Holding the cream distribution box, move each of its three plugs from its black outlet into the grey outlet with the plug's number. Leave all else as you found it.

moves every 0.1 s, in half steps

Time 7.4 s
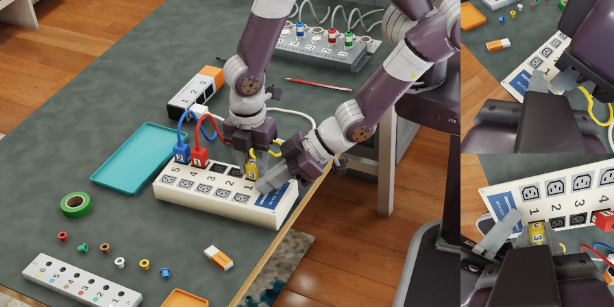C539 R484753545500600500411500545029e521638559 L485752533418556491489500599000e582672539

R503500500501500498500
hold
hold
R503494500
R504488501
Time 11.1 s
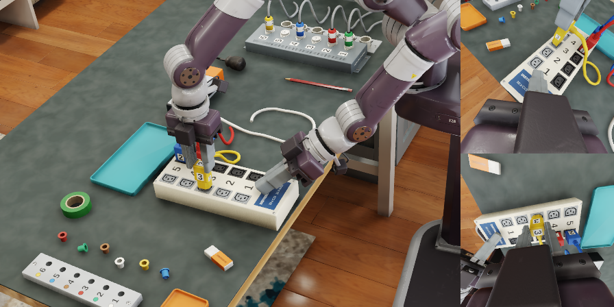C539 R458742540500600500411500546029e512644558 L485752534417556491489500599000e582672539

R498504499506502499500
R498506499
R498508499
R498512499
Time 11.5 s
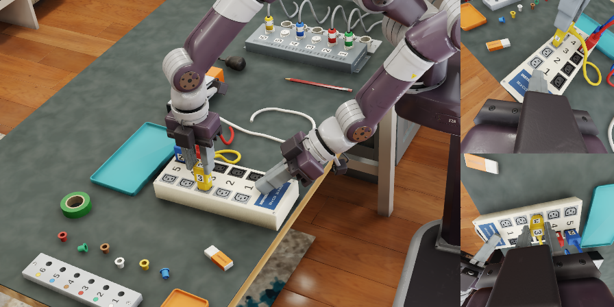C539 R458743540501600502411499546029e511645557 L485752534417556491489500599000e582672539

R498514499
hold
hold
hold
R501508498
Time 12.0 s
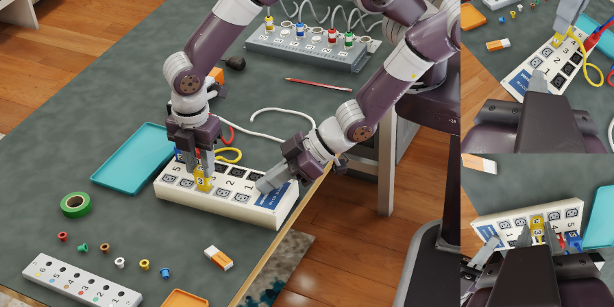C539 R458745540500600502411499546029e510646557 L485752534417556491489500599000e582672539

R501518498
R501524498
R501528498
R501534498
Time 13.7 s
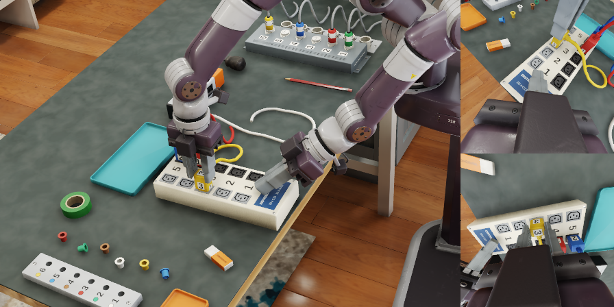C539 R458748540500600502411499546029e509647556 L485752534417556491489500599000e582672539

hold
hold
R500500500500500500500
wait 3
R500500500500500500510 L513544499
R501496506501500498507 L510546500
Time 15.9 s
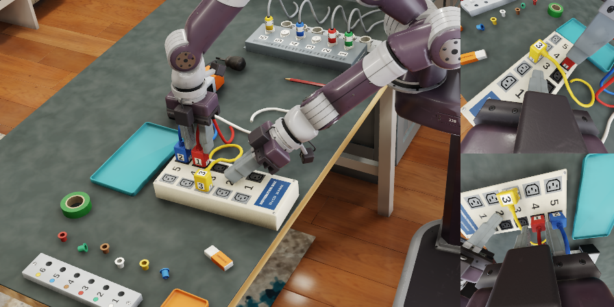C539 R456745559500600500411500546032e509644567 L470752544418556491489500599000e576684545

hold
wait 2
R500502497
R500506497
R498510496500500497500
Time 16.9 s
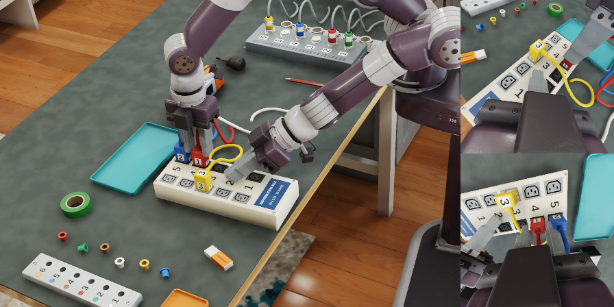C539 R456748559501600500411501546032e508646567 L470752544418556491489500599000e576684546

R500516497
R500514497
R500514497
R500512497
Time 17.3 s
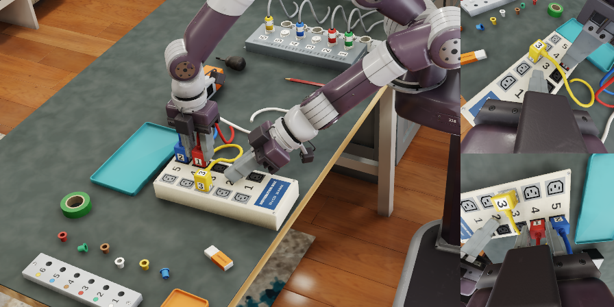C539 R456750559501600500411501546032e507648567 L470752544418556491489500599000e576684546

R500510497500500500468
R498508499
hold
R498506499
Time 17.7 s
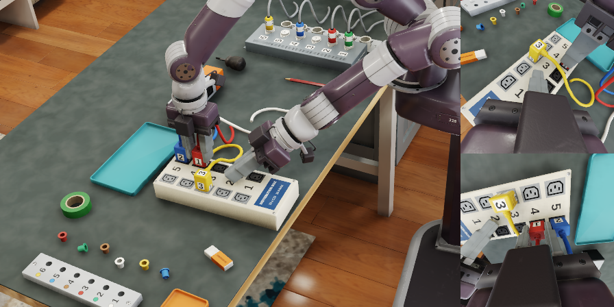C539 R456751559501600500411501546029e507648567 L470752544418556491489500599000e576684546

hold
hold
R498500499 L520552497501504488500
R500494497
R500488497
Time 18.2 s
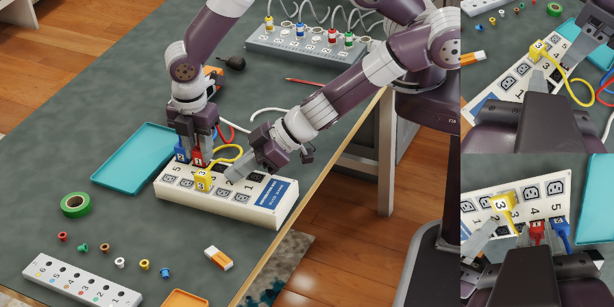C539 R456751559501600500411501546029e507648567 L469752544418556492490500600000e576684545

R500480497 L521554498503502490500
R501472498
R501460498
R500444497
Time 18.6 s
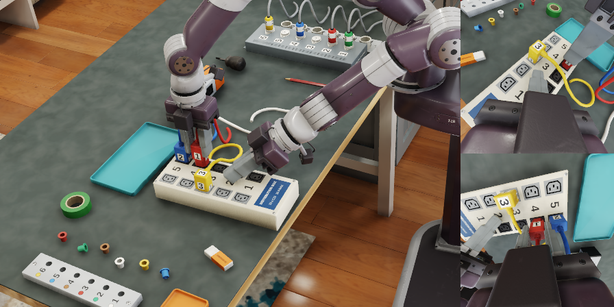C539 R456746559501600500411501546029e508646567 L469752544417556493491500600000e576684545

R503440495 L527554497
R514442478 L534552490
R528444454 L546552484
R546464429 L552550478
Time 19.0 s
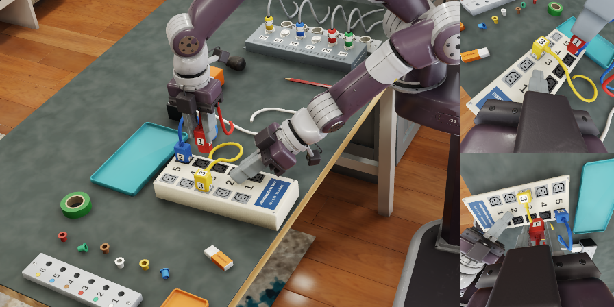C539 R461733552501600500411500547029e515638565 L473752543417555493491500600000e577681544

R557488413e521488481 L552550478e504486488
R559502407e534486460 L539550484
R559508412e530490462
R547530431e513504465
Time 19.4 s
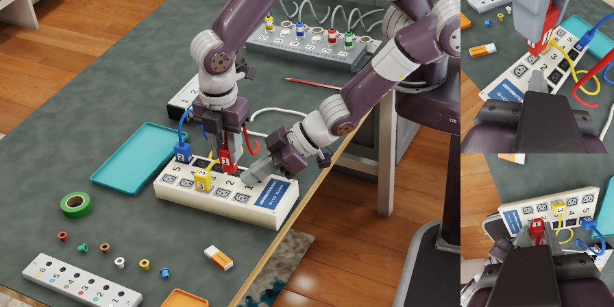C539 R473734534501600501411500546029e523635557 L477752540417555493491499600000e579676543

R530552455e494518471
R513558475e482524480
R504548491e484520488
R500528497e489512495
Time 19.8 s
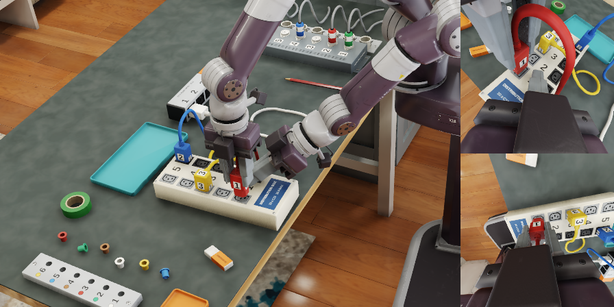C539 R476744530502600500411501546029e521639552 L477752540417555493491500600000e579676543

hold
R500502500
hold
hold
hold
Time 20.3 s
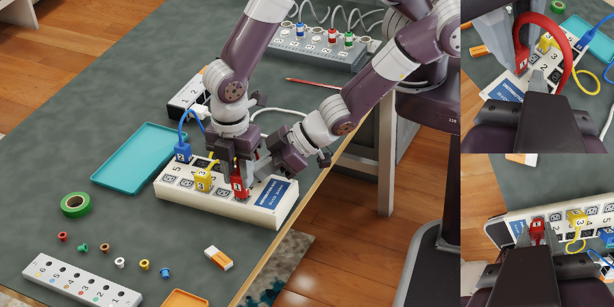C539 R477745530501600500411501546029e520639552 L478752540417555493491500600000e579676543

R497504500
R497508500
R497512500
R498512499
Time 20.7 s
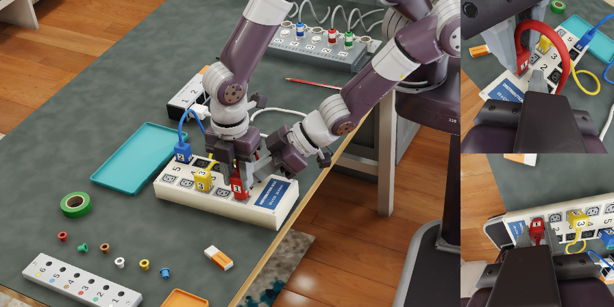C539 R476746530501600500411501546029e520640552 L478752540417555493491500600000e579676543

R498514499
R498514499
R498508499499500502500
hold
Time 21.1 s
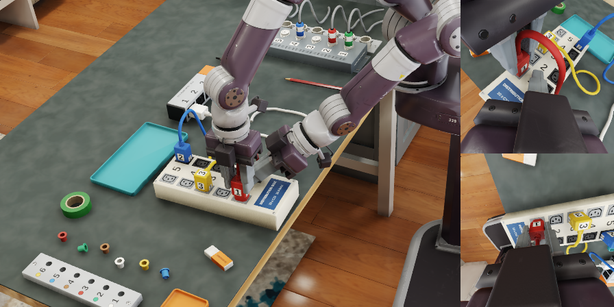C539 R476748530501600500411501546029e519641552 L478752540417555493491500600000e579676543

R498502499
hold
R498504499
R498510499
R498518499
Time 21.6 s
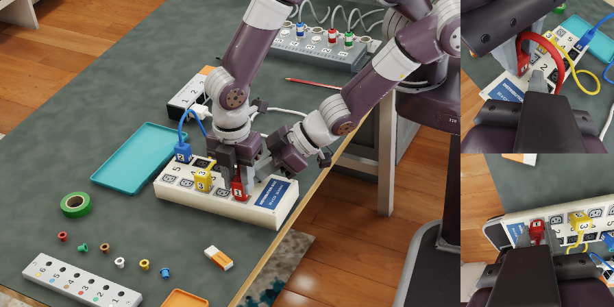C539 R476749530501600500411501546029e519641552 L478752540417556493491500600000e579676543

R498524499
R498530499
R498534499
R498540499
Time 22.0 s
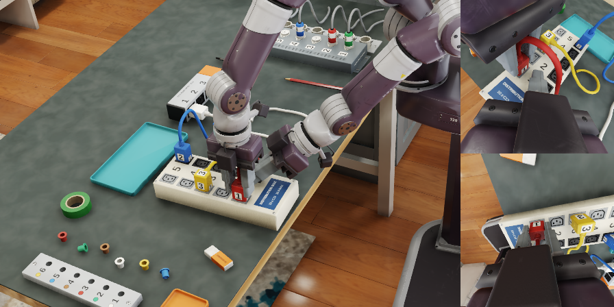C539 R476751530500600500411500546029e517643551 L478752541417556493491500600000e578676543

R500534497500500497500
hold
R501520498
R501508498 L510550497
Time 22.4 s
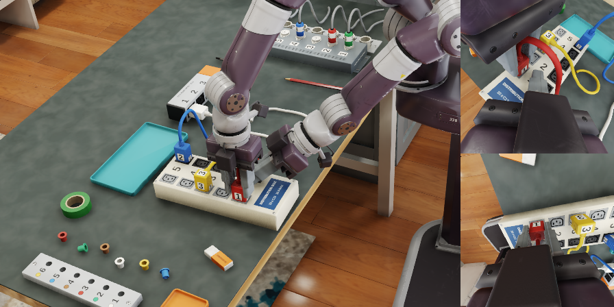C539 R476751530501600500411501547029e517643551 L478752541417555493491500600000e578676543

R501500498
R501494498
R500492497
hold
hold
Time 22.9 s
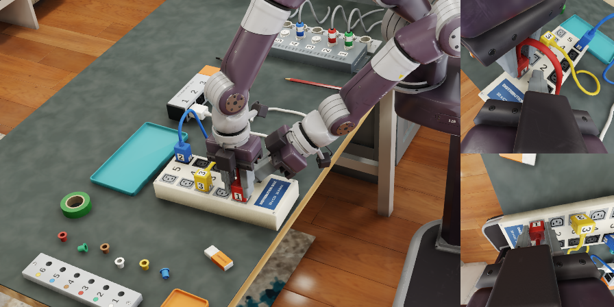C539 R476751530501600500411501546029e518642551 L477752541417555493491500600000e579676543

R501500498500500500500
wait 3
R498500499500500500500
hold
hold
L514550498
R500500497500500500510
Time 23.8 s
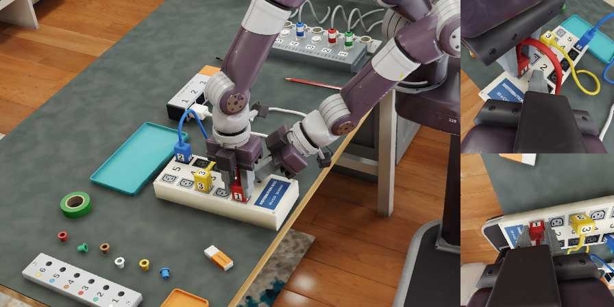C539 R476751530500600500411501546029e518643551 L478752541417556493491500600000e579676543

R500500497500500500507
hold
R500502500
R500496500 L513550499
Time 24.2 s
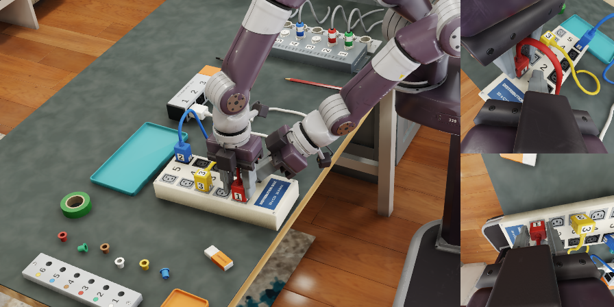C539 R476751530500600500411500546036e518642551 L478752541417556493491500600000e579676543

R498468499 L505550503
R498438499498500499500 L495550506
R497412500 L486552512
R493404507 L481552516
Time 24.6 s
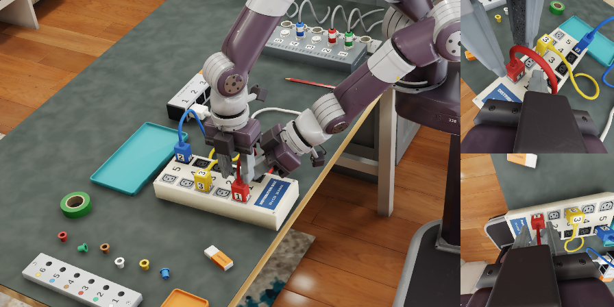C539 R476739530500600499411501546036e523636554 L473752542417556492491500600000e577680544

R478428524 L484552518
R463456538 L487552515
R452472549500500500504 L489554512
R439486564499500502500e475510531 L495554511
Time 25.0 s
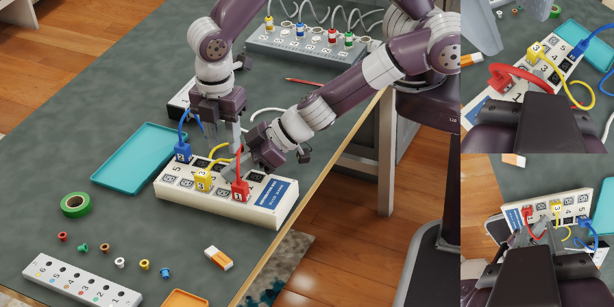C539 R470727537500600498411501546039e524632559 L467752545417556493491499600000e575687545

R428498576495500504500e469524539 L503554510
R424504581489500505500e467528545 L511554505
R423506580487500508500e463522548
R429524575491500506500e457532543
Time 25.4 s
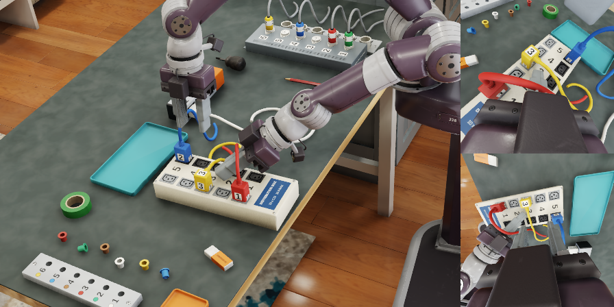C539 R454727554497600491411502546040e516637569 L465752547417556493491499600000e575692546

R440544563498500503500e455540532
R465568539508500499500e456546510
R487578518516500494500e463544493
R498568503513500495500e474536489
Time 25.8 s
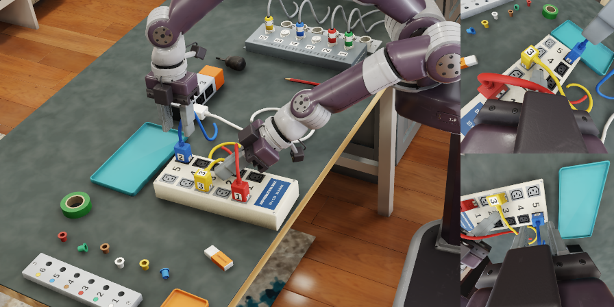C539 R446737564498600492411502546040e506647572 L465752547417556493491499600000e575692546

R498550499e485524494
R500526497e495512497
R500508497502500501500e501502498
Re501498498
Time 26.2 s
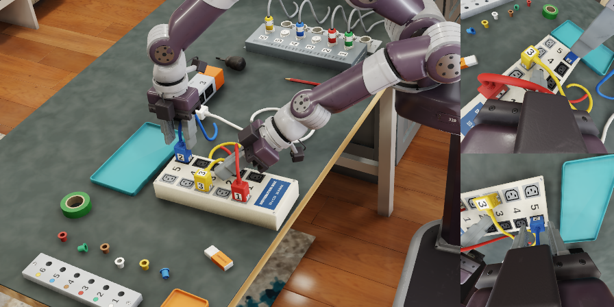C539 R447745564499600497411501546040e504650571 L465752547417556493491499600000e575692546

R498500499 L521554498
hold
R498502499
hold
R498506496
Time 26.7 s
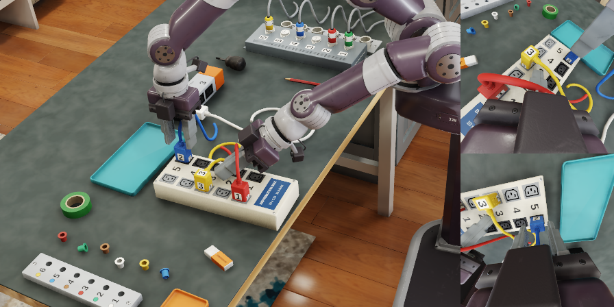C539 R447745564499600497411501546040e504650571 L465752547417556493491499600000e575692546

R496512495
R497518498
R498522499
R498522499
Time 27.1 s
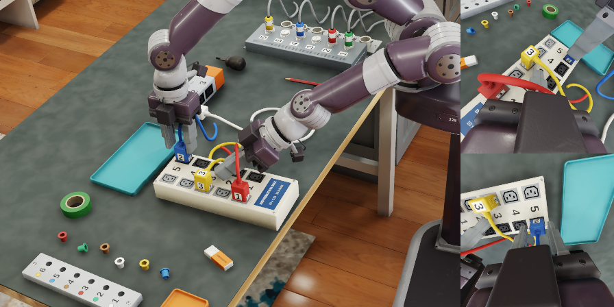C539 R446749564499600497411501546040e503652570 L465752547417556493491499600000e575692546

R498520499
R500516497
R500510497
hold
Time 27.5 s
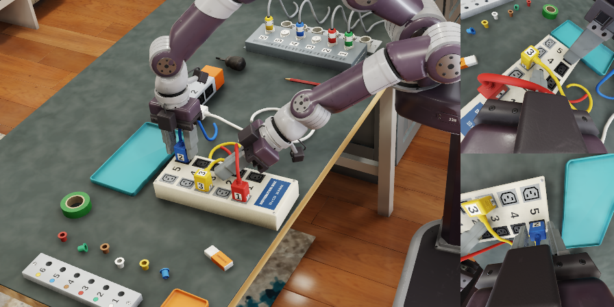C539 R446752564499600497411501546040e502653570 L465752547417556493491499600000e575692546

R498502499
R498502499501500498460
hold
hold
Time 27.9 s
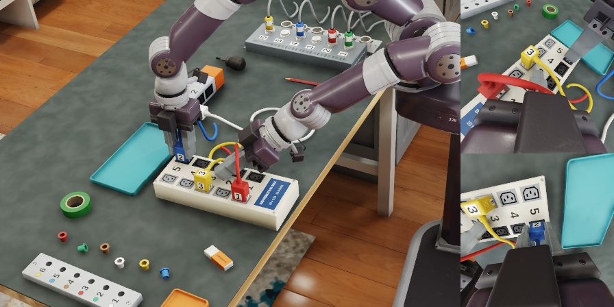C539 R446752564500600497411501546029e502654570 L465752547417556493491499600000e575692546

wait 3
R498494499
R498488499
R498482499
R498474499
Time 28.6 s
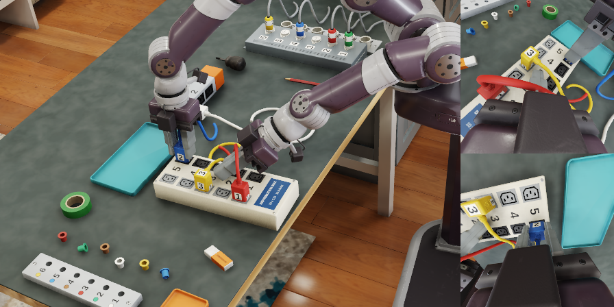C539 R446752564500600497411501546029e502653570 L464752547417556493491499600000e575692546

R498466499
R498462499
R498458499
R502454494 L521554498
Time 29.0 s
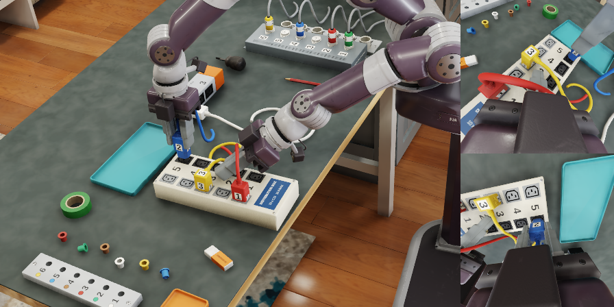C539 R446744564499600497411501546029e505649570 L465752547417556493491499600000e575692546

R516446474498500499500 L526554494
R533448450497500500500 L533554492
R547468428500502500500 L536552491
R557492413502500497500 L536552491
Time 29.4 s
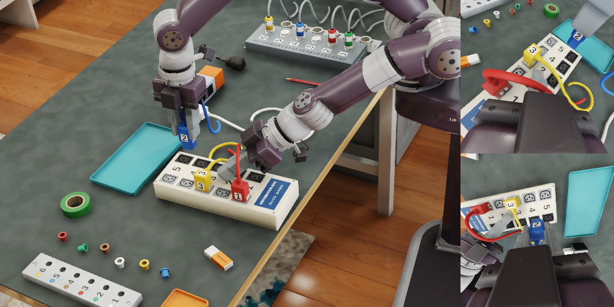C539 R451734557498600496411500546029e512641566 L466752546418556493491499600000e575689546

R561504408
R557508413
R545530434
R529554457
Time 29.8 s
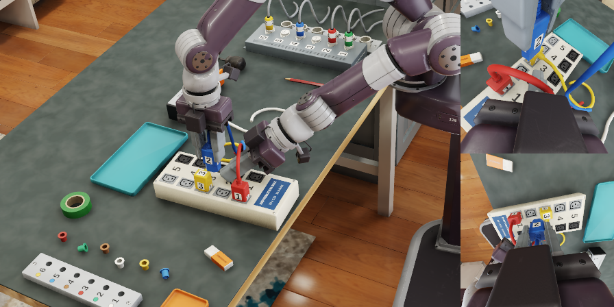C539 R464734538499600498411500546029e518639558 L467752545418556493491499600000e576687545

R514560478
R503548492
R500526497
R500510500
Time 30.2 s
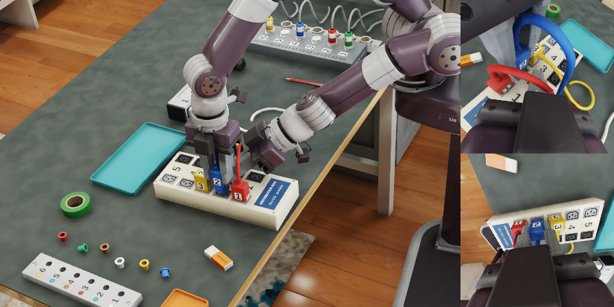C539 R467745535500600497411501546029e515643555 L467752545418556493491499600000e576687545

hold
R498500499
hold
R498506499
R499510502
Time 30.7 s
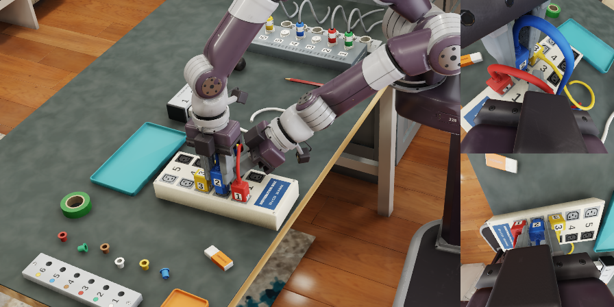C539 R467746535500600497411501546029e515643555 L467752545418556493491499600000e576687545

R499510502
R500510500
R498512499
R498514499
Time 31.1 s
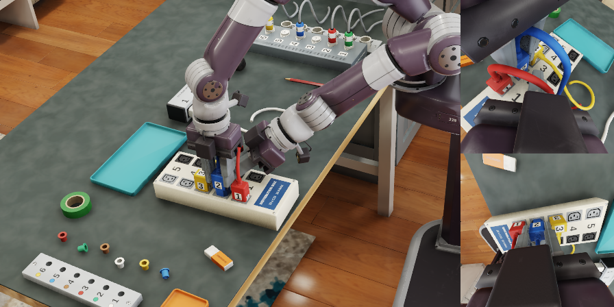C539 R467748535500600497411501546029e514644555 L467752545418556493491499600000e576687545

R498510499
R498506499
hold
hold
R498510499
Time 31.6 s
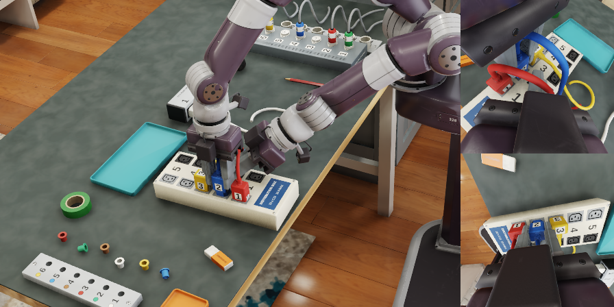C539 R467749535500600497411501546029e514644555 L467752545418556493491499600000e576687545

R498518499
R498526499
R498530499
R498536499
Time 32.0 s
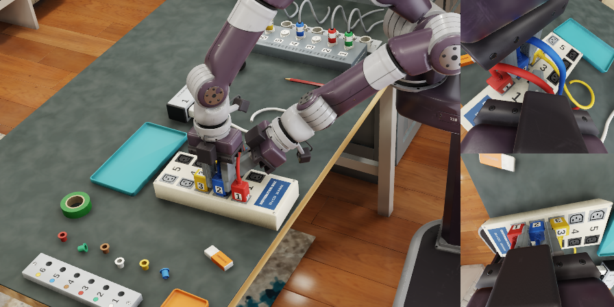C539 R467751535499600497411501546029e513646555 L468752545418556493491499600000e576687545

R498542499
R498536499
R498532499
R498522499
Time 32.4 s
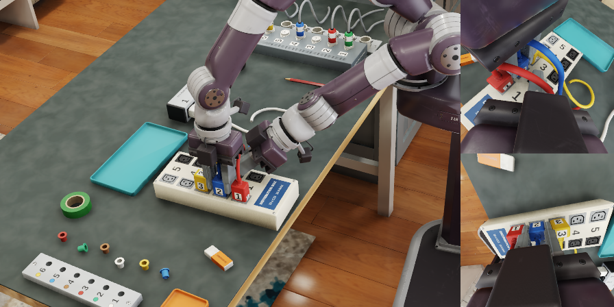C539 R467752535499600497411500546029e512647554 L468752545417556493491499600000e576687545

R498510499
R498502499
R498494499
hold
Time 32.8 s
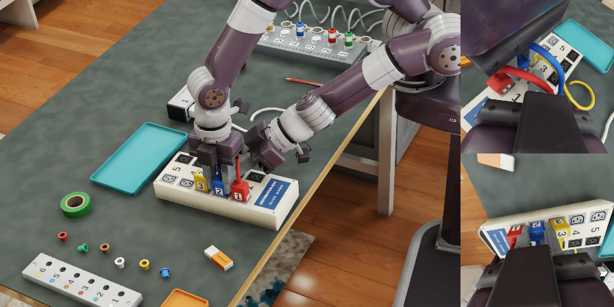C539 R467752535499600497411500546029e513646555 L467752545418556493491499600000e576687545

hold
hold
R500500500500500500500
hold
hold
hold
R498500499
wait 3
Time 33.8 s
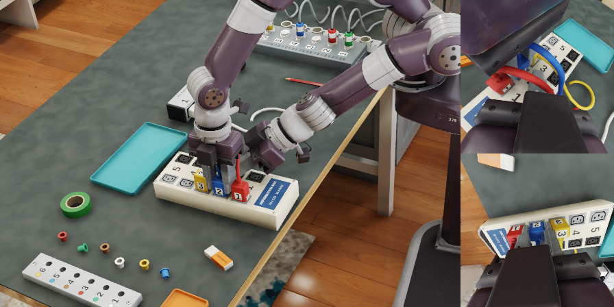C539 R467752535499600497411501546029e513646555 L467752545418556493491499600000e576687545

R498500499500500500510
R498500499500500500503
R500496500 L521550498
R500476500 L518538498500502493500
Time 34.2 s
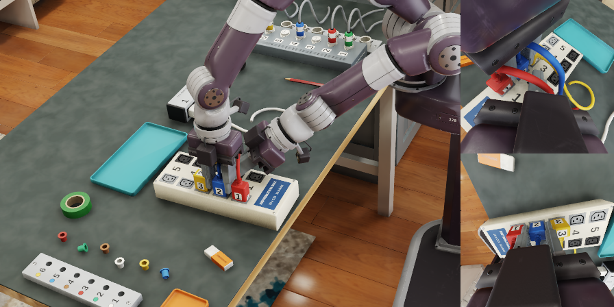C539 R467751535499600497411501546032e513645555 L467752545418556493491499600000e576687545

R498454499 L516524499499500494500
R498434499 L513508499500500497500
R500422500499500502500 L514492500500500500500
R504416501499500504500 L529480501
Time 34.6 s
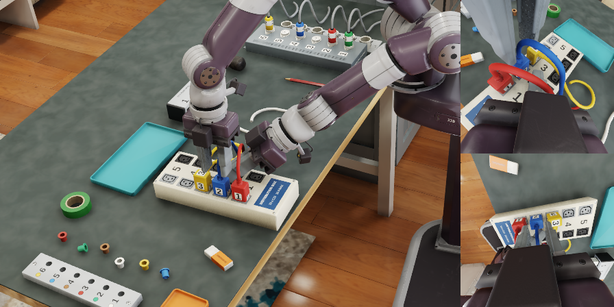C539 R466738535498600497411500546032e519639557 L468752545417556493491500600000e577686545

R512416504 L544466504
R524418507499500502500 L567456506
R532428513499500502515 L579450507500500500540
R531448512499500502500 L583446508500500500540
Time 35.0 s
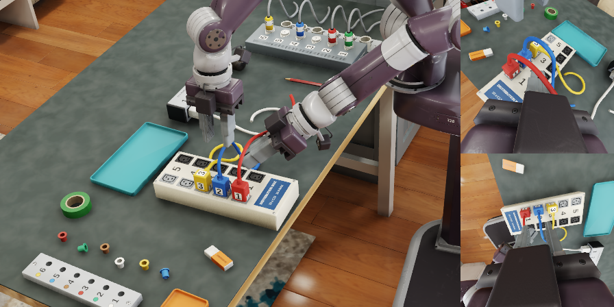C539 R470721536496600496411498546032e529630561 L480743546417555493491500600018e587674546

R523470509 L577452509500500497529
R514488505500500500500 L558464505
L538476502
R502500501 L519488501
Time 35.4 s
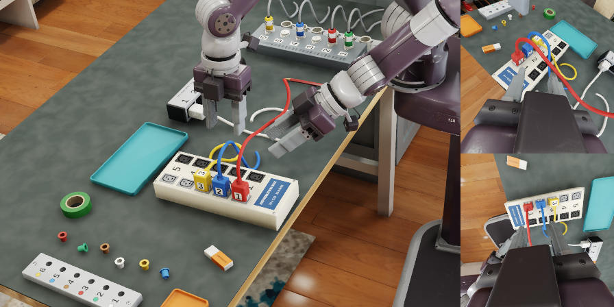C539 R473717537495600495411498546047e533627562 L493735547417556493491500600047e598664546

hold
hold
hold
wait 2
R504498501
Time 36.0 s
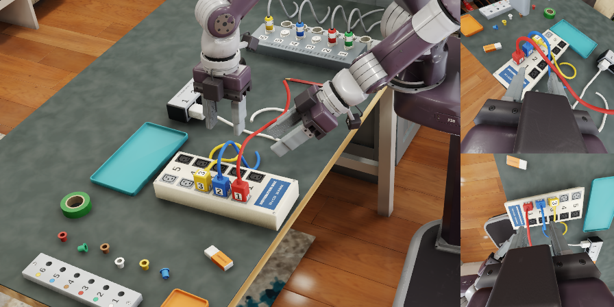C539 R473717537495600496411498546047e533627562 L493735547418556493491500600047e598663546

R506496502
hold
R503498502
hold
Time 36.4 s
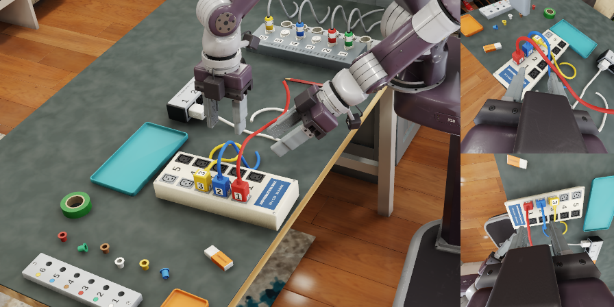C539 R473717538495600496411498546047e533627563 L493735547418556493491500600047e598663546

hold
L517498493
L534498483
L550498472
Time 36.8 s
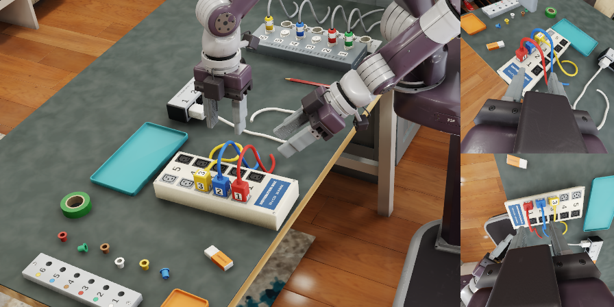C539 R473717538496600496411498546047e533627563 L498734545417556493491500600047e602662545

L556500466
L547502472
L531500481
L515500489
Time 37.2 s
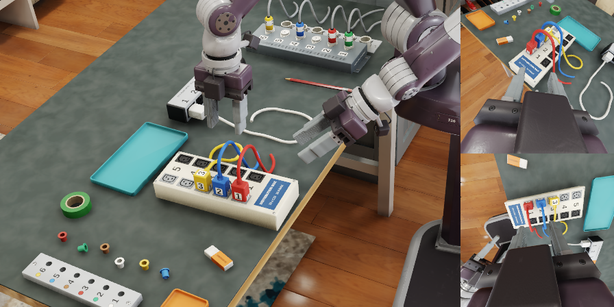C539 R473717538496600496411498546047e533627563 L506734540417556493491500600047e611663542

hold
hold
hold
hold
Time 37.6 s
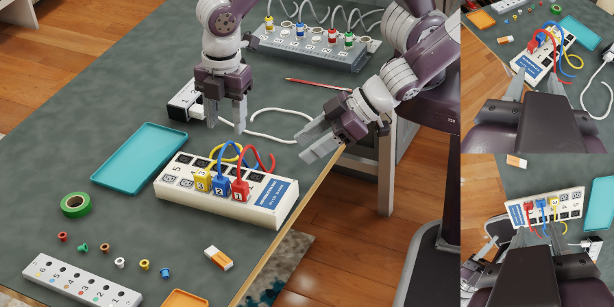C539 R473717538496600496411498546047e533627563 L506735539418556493491500600047e611663542

hold
hold
hold
